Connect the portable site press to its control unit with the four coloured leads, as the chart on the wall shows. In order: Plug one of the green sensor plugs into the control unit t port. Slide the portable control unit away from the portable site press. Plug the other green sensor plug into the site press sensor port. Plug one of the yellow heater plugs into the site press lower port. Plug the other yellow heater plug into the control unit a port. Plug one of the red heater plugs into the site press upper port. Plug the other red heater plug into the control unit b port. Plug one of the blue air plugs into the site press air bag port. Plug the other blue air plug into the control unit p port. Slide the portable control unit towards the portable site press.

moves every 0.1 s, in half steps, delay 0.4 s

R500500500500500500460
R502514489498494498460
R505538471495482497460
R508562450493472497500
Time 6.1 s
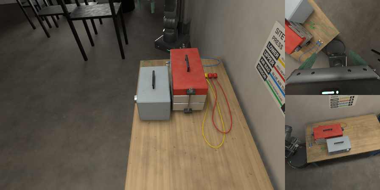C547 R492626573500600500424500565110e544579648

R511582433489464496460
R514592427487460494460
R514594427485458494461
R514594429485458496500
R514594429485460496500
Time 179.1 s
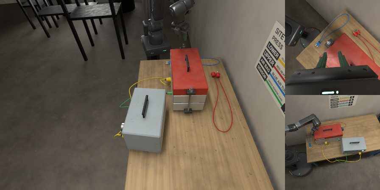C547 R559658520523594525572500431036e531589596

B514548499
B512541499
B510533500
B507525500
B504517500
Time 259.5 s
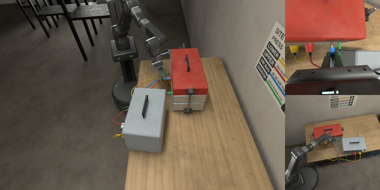C547 R516692458530586458495458409015e467611564

R529498500
R533498499
R533500498
hold
hold
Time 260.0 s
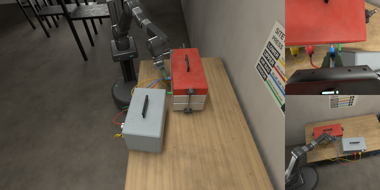C547 R519691458529586459495458409015e469613564

R508498500
R502498500
R500498500
R498498502498498498500
hold
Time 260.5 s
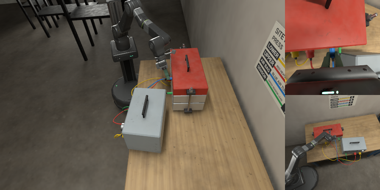C547 R522691458529586459495458409015e470614564

hold
hold
R504498501
R508498502
R512498500500500502500
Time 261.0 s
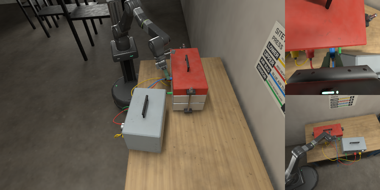C547 R522691458531586458495458410015e470613564

R512498500500502502500
R513500498499500496500
R513500498498496491500
hold
R513498498498500498500
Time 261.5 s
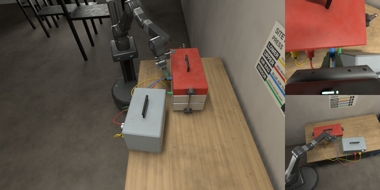C547 R522691458528586459495458409015e471614564

R512498500498500500500
hold
hold
R506500501
R500500500
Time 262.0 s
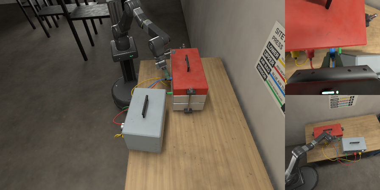C547 R522691458530586459495458409015e470614564

R498500502
R498498502
R498498502
hold
hold
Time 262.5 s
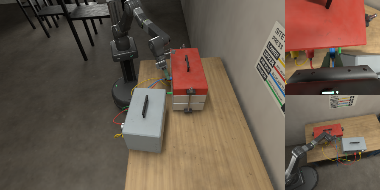C547 R522691458531585458495457410015e470613564

hold
hold
R494498501
hold
hold
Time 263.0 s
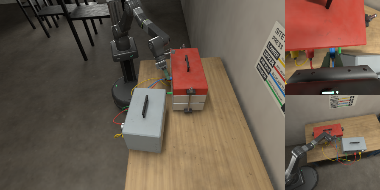C547 R522691458531585458495457410015e470613564

hold
hold
hold
hold
hold
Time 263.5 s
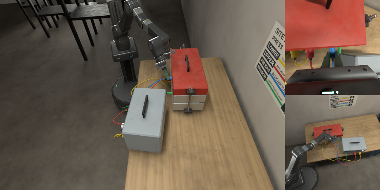C547 R522691458531585458495457410015e469613564

hold
hold
hold
hold
hold
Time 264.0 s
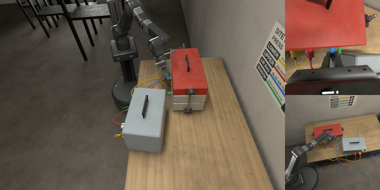C547 R522691458531585458495457410015e469613564

hold
hold
hold
hold
hold
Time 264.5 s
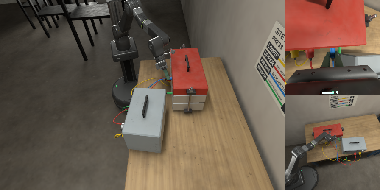C547 R522691458532585458495457410015e469613564

hold
hold
hold
hold
hold
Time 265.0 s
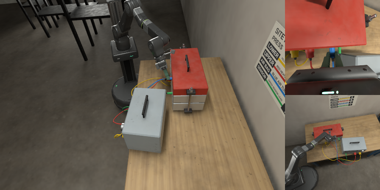C547 R522691458532585458495457410015e469613564

hold
hold
hold
hold
hold
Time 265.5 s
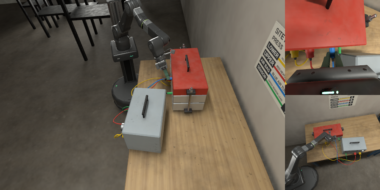C547 R522691458532585458495457410015e469613564

hold
hold
hold
hold
hold
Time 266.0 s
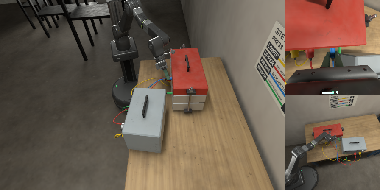C547 R522691458532585458495457410015e469613564

hold
hold
hold
hold
hold
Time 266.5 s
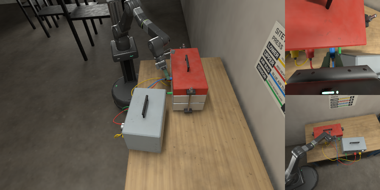C547 R522691458532585458495457410015e469613564

hold
hold
hold
hold
hold
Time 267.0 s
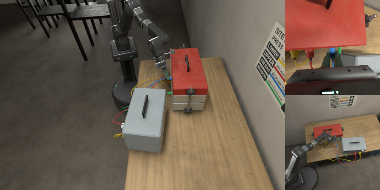C547 R522691458532585458495457410015e469613564

hold
hold
hold
hold
hold
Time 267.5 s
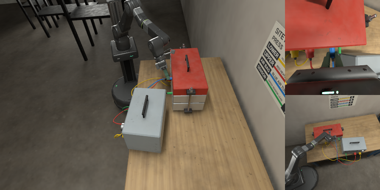C547 R522691458532585458495457410015e469613564

hold
hold
hold
hold
hold
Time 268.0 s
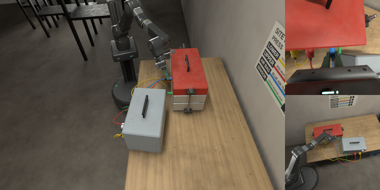C547 R522691458532585458495457410015e469613564

hold
hold
hold
hold
hold
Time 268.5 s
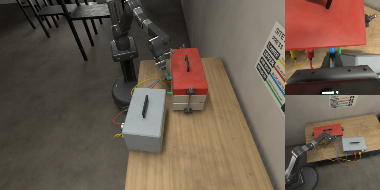C547 R522691458532585458495457410015e469613564

hold
hold
hold
hold
hold
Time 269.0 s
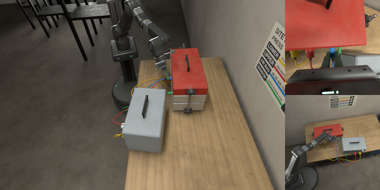C547 R522691458532585458495457410015e469613564

hold
R492498500500502502517
hold
hold
R494498501500500500500
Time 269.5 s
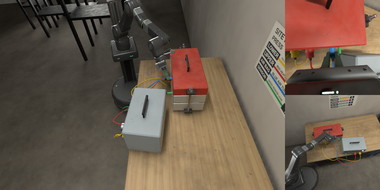C547 R522691458532585458495457410015e469613564

hold
hold
hold
hold
hold
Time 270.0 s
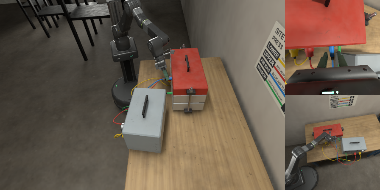C547 R521691457531585458495457410032e469613564

hold
R499498504
hold
R500498502
hold
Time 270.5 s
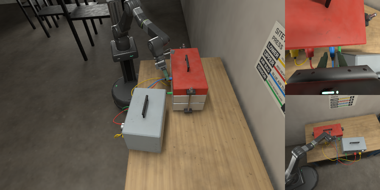C547 R521691457531585458495457410032e469613564

hold
hold
R489472514
R476446526
R461422531500502500500
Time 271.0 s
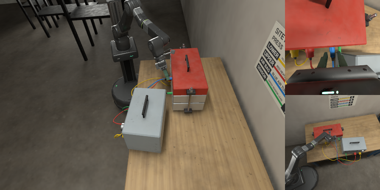C547 R521692458531585458495457410032e469613564

R449420532504506499500
R437444550513520495500
R430478572522536490528
R428502585529548488500
R426512593531554486500
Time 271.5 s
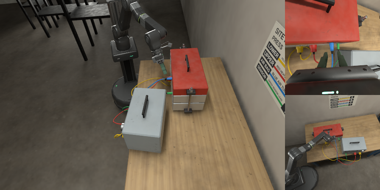C547 R514678463530586458493458409032e463603571

R427518597533556486500
R429520598534556484500
R436526595535554481500
R440534592535552477500
R449544590534550474500
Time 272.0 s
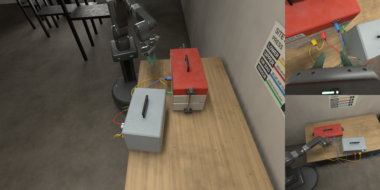C547 R496677486525591468451484414060e452591586

R456552587535550470500
R458556587533548468500
R458556585533548466500
R460554584533548466500
R461552580531546468500
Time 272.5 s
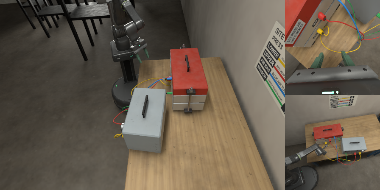C547 R481687510535592483418522448060e442584597

R466544569526538473500
R473534554520530480500
R486520530513518488500
hold
hold
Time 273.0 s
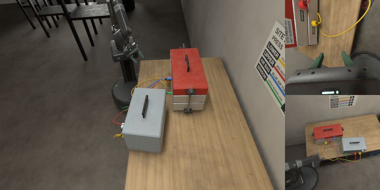C547 R471702531556582488417556495060e434583599

hold
hold
hold
R500500500
hold
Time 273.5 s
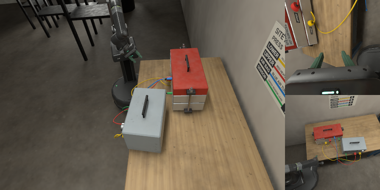C547 R469704534560579488420560505060e433583598

hold
R500500502
hold
B501499500
B504493500
B510481500
B516467501
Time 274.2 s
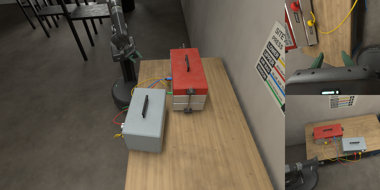C547 R469705534559580488420560504060e433583598

B522457501
B526450501
B528448501
B526450501
B523456501
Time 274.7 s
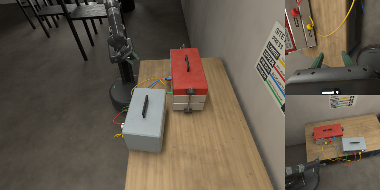C547 R459705526559580488420560504060e422583589

B518465501
B512477500
B505489500
B505494500
B512491500
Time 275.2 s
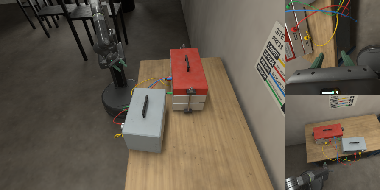C547 R437705508560579489420560504060e401583572

B523483500
B532475500
B539469500
B544464500
B548461500
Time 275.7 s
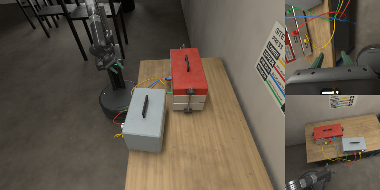C547 R433704502559580488420560504060e395583565

B551459500
B552459500
B550460500
B546463500
B541467500
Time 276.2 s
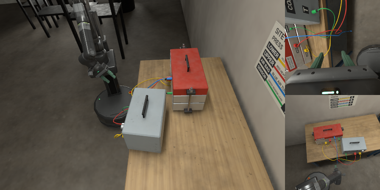C547 R418705474559580488420560504060e381583537

B535472500
B528478500
B519485500
B509493500
hold
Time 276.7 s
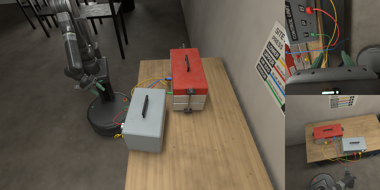C547 R404705446560580489420560504060e367583510

hold
hold
hold
hold
hold
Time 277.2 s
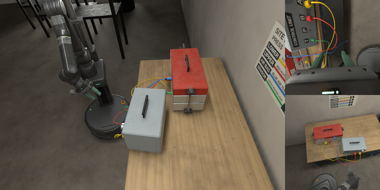C547 R401704441559580488420560504060e365583505

hold
R500502502
R500510502e500512500
R500520502e500522502
R500530500e500532502
R500538500e500538498
R500548502e501544494
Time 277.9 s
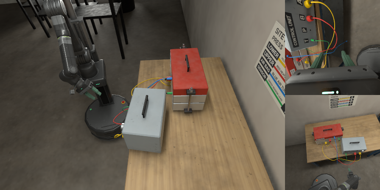C547 R401706441559580488420560504060e365584504

R500552502e502546492
R500548502e501546494
R500542502e500542498
R500538502e500540502
R500538500e500542502
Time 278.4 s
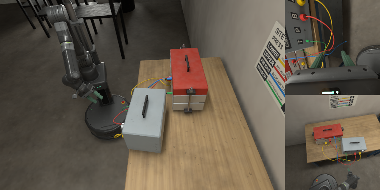C547 R401717441559580488420560504060e365594503

R500540500e500542500
R500540502e500540500
R500538502e500540502
R500540502e500542502
R500542502e500544500
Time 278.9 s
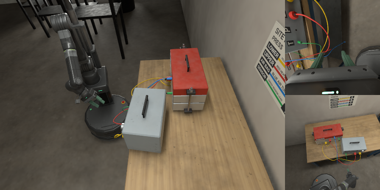C547 R401729441559580488420560504060e365606503

R500542500e500542498
R500540500e500540500
R500540502e500540502
R500540502e500542502
R500540502e500542500
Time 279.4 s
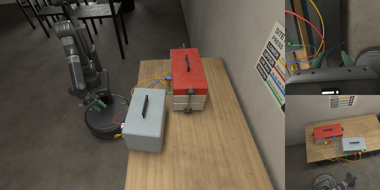C547 R401740441559580489420560504060e365617503

R500538500e500540502
R500540500e500542500
R500540502e500542502
R500540502e500542502
R500536502e499540504
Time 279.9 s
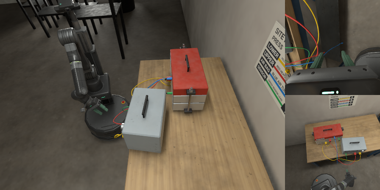C547 R401751441559580488420560504060e365628503

R500530500e498538510
R500518500e498526510
R500508502
hold
hold
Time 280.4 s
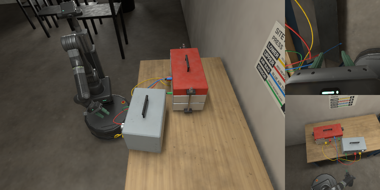C547 R401761441559580488420560504060e365639504

hold
hold
R514524501511506494490
R533552501525510489500
R547578498536516483500
